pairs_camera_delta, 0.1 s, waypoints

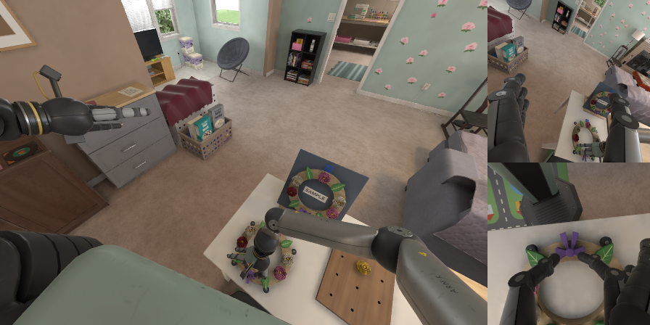R 32 431 690, -18 79 58, -79 -47 39, 27, tips 0 -23 145, 23 102 129, 0 22 147, -23 95 135. L -304 -123 447, 49 -27 83, 86 4 -50, 126, tips 0 76 145, 23 -74 147, 0 -74 147, -23 -74 147. Base. Camera 862, 0 -68 -73

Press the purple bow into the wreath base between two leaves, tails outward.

R: position x=+5 y=-41 z=-54 rotation rx=+0.1 ry=+0.6 rz=+0.3 grip=+28 thumb thumb_x=+0 thumb_y=-16 thumb_z=+0 index index_x=+0 index_y=+0 index_z=+0 middle middle_x=+0 middle_y=+16 middle_z=+0 ring ring_x=+0 ring_y=+4 ring_z=-4 | L: position x=+0 y=+0 z=+0 rotation rx=+0.1 ry=+0.0 rz=+0.0 | base forward=+0 left=+0 turn_left=+0.0
